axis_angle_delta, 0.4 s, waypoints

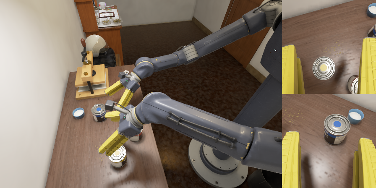R 879 -59 98, 75 41 -52, 47 -88 0, 101. L 897 169 176, 74 -11 -67, -14 -99 0, 110. Camera 804 465 684, -9 -68 -72, -99 14 -1

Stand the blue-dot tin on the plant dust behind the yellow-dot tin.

right position: 1.2 -0.6 -0.5; rotation: 0.00 -0.36 -0.93 1.6; gripper: 10.0
left position: 0.0 0.0 0.0
